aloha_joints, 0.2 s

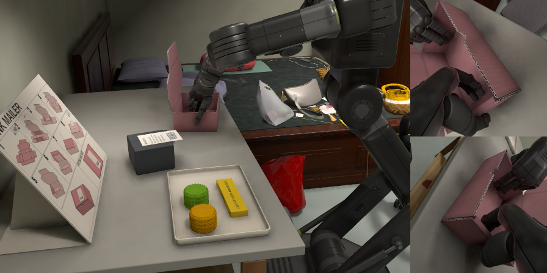R joints 16 50 -25 101 74 -62 -76, 440 -278 829, 38 -11 -92, 6 99 -9, 5, tips 15 37 124, 23 57 125, 6 57 124, -10 43 56, -22 42 51. L joints 78 7 -107 87 54 -52 1, 447 -73 833, 36 32 -87, -10 95 31, 30, tips 15 -26 124, 24 -71 125, 6 -70 126, -10 -41 62, -22 -40 56. Torso joints 341. Base. Camera 354 1215 1333, 5 -92 -40, -100 -4 -3
[1.359, 0.125, -1.869, 1.526, 0.938, -0.914, 0.012, 0.31, 0.015, -0.026, 0.124, 0.024, -0.071, 0.125, 0.006, -0.070, 0.126, -0.010, -0.041, 0.062, -0.022, -0.040, 0.056, 0.287, 0.875, -0.428, 1.762, 1.287, -1.075, -1.323, 0.05, 0.015, 0.037, 0.124, 0.023, 0.057, 0.125, 0.006, 0.057, 0.124, -0.010, 0.043, 0.056, -0.022, 0.042, 0.051, 0.341, 0.000, 0.000, 0.000]

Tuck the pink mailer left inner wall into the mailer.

[1.357, 0.124, -1.871, 1.520, 0.941, -0.915, 0.009, 0.14, 0.016, -0.036, 0.122, 0.023, -0.067, 0.124, 0.006, -0.066, 0.124, -0.010, -0.041, 0.064, -0.021, -0.040, 0.057, 0.287, 0.872, -0.430, 1.754, 1.291, -1.076, -1.329, 0.00, 0.018, 0.053, 0.118, 0.022, 0.049, 0.122, 0.006, 0.052, 0.122, -0.010, 0.044, 0.056, -0.022, 0.042, 0.051, 0.341, 0.000, 0.000, 0.000]
